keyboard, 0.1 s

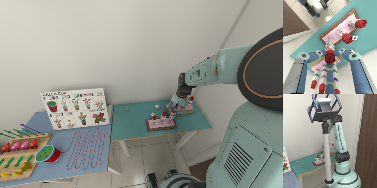R 226 533 365, 0 100 0, -48 0 87, 23, tips 0 -19 145, 17 9 145, -17 10 145. Base. Camera 1523, 0 72 69, 100 0 0

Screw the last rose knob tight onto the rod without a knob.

> e11 x15
